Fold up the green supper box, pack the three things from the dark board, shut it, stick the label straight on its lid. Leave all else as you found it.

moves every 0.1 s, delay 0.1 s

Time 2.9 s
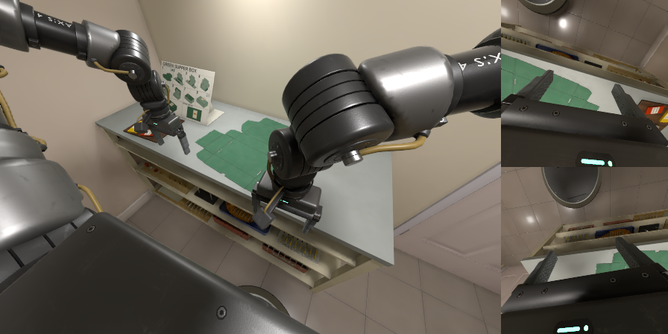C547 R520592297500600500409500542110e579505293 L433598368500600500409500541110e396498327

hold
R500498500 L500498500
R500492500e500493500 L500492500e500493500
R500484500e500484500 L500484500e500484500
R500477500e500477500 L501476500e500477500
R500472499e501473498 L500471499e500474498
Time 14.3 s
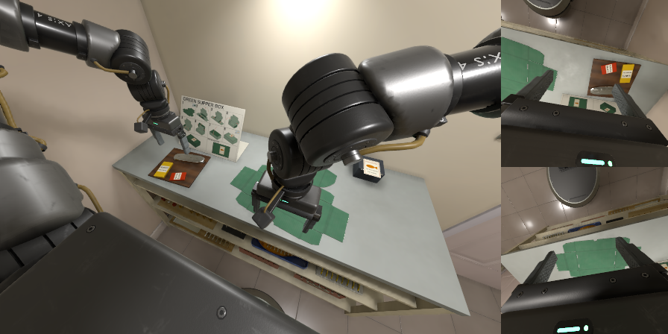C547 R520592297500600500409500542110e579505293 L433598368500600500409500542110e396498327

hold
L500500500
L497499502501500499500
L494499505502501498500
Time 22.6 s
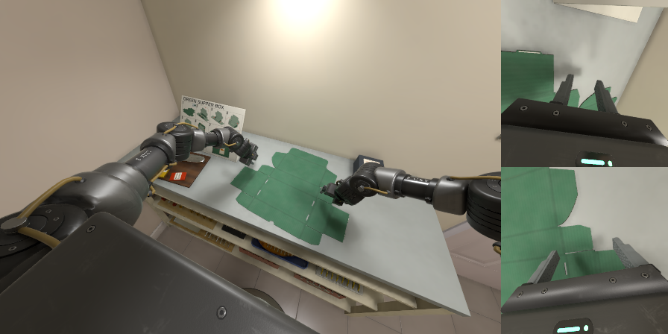C547 R598664357520587544587505452100e616562288 L508667421529583548544444570041e443580354

R502514504
L500499500
hold
hold
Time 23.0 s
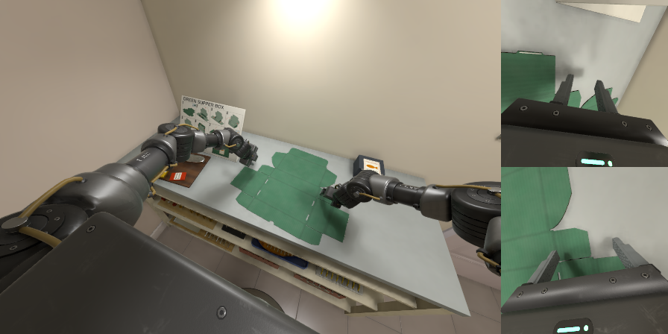C547 R600670359521587546586506450100e614569288 L508667421529583548544444570041e444580354

hold
R498508498 L498508497
R496514495 L496514494
R495513492 L494514492
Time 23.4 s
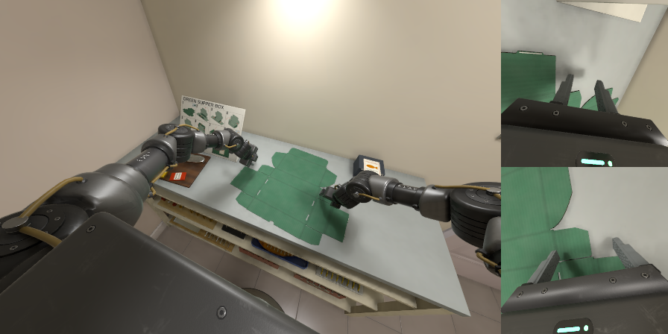C547 R599672358520587546587506450100e614571288 L507670420529583548544444570041e443582353

R496505492 L495506491500499500500
R501501489500499500500 L498501484500498500500
R507501485500497500500 L502501475499497500500
R512501483500496500500e522501483 L505501470499497500500e489501499
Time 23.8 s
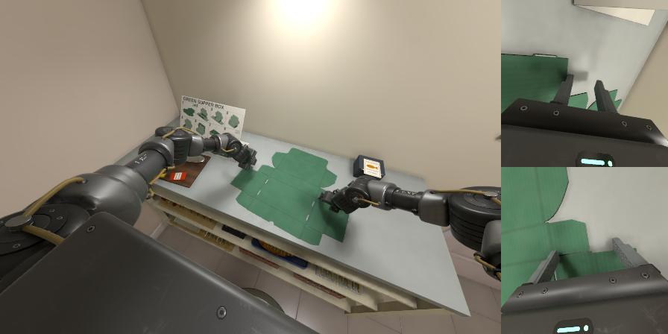C547 R599674355520586546587506451100e615572287 L506671417529583549542444571040e441583353

R515500482500496501500 L507501469499497500500e492500499
R515501483500497501500 L507501469500497500500e494501499
R514501483500497500500 L507501470500496500500
R513501483500496500500 L506501470500496500500
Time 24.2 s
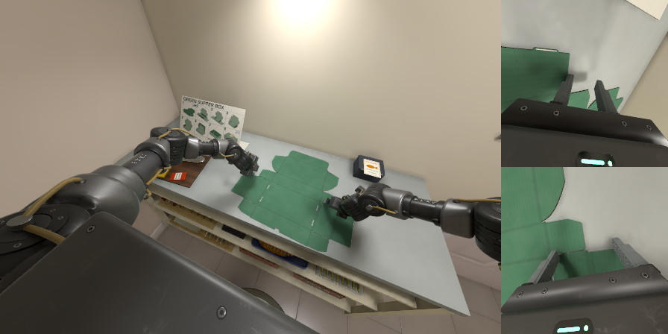C547 R603674349518586547589506456100e623572281 L508671406527583550539444573040e437583353

R513501482500496500500 L506501470499496500500
R514501482500496501500e520502480 L506501470499496500500
R513499484499497501500e519505479 L507499471499496500500
R506490492e513498487 L509491471
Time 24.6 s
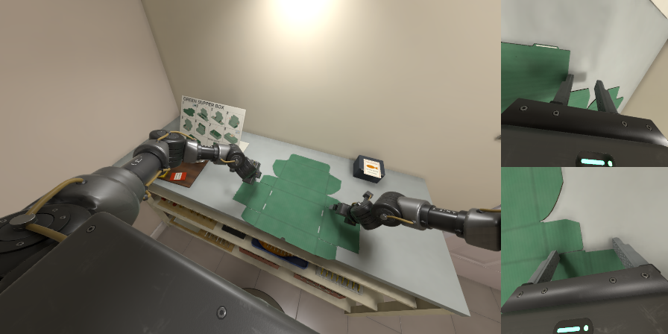C547 R608674342515586549592506461100e630570275 L510671395524583551535444575040e436585352

R496482501 L510482470
R482482508497500501500 L510484461499500500500
R472492507494500501500 L508494450e509505498
R466499507492500501500 L508503440498500501500
